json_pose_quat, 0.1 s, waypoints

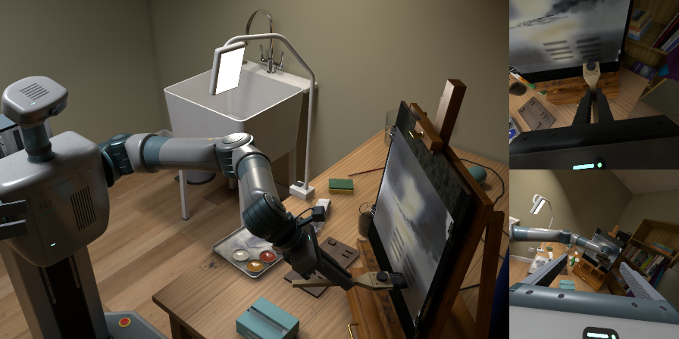R 459 -237 597, 42 91 -7, 87 -38 33, 128. L 869 226 348, 49 48 -73, 69 -72 0, 13. Base. Camera 1231 -493 1147, -55 63 -54, 76 65 -1
{"right": {"position": [0.459, -0.237, 0.597], "rotation": [0.266, -0.541, -0.492, -0.629], "gripper": 0.128}, "left": {"position": [0.869, 0.226, 0.348], "rotation": [0.138, -0.862, -0.348, -0.343], "gripper": 0.013}, "base": [0.000, 0.000, 0.000]}

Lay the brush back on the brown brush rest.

{"right": {"rotation": [0.265, -0.541, -0.492, -0.629]}, "left": {"position": [0.852, 0.228, 0.352], "rotation": [0.138, -0.865, -0.346, -0.337], "gripper": 0.000}}
